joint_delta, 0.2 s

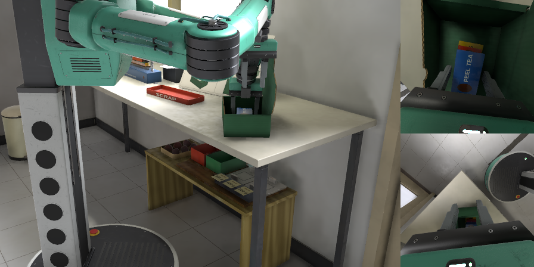R joints 83 39 -77 113 -91 100 -21, 519 -140 212, -1 1 -100, -100 -8 0, 40. L joints 73 26 -89 104 69 -99 163, 522 96 53, 2 21 -98, 100 -8 0, 67. Torso joints 633. Base. Camera 384 -1278 483, -1 94 -35, 100 1 0

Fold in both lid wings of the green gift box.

L511507516516515488503500 B500500500
